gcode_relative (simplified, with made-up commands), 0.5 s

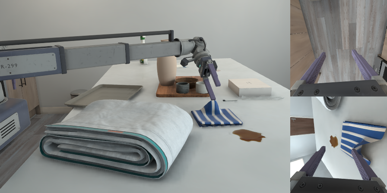R 270 -927 106, -76 -17 -63, 63 4 -77, 80. L 793 169 19, 0 0 -100, 0 100 0, 80. Camera -729 -712 377, 96 5 -28, 4 -100 -4

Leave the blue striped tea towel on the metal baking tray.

T1 G91 G1 X-18.3 Y-0.1 Z-18.9 A0.2 B-5.7 C0.0 S80.0
